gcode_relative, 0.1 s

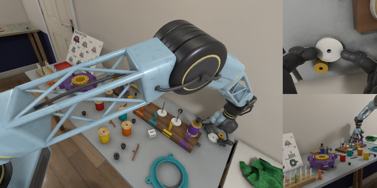R 220 -853 14, 1 1 -100, 94 35 1, 44, tips 0 -36 159, 30 103 173, 0 31 161, -30 103 173. Base. Camera -113 -321 645, 75 -22 -63, -22 -97 8

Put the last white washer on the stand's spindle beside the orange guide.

G91 G1 X0.0 Y0.0 Z12.4 A0.0 B0.0 C0.0 S29.3
M100 (ring) 0.0 -1.0 0.3
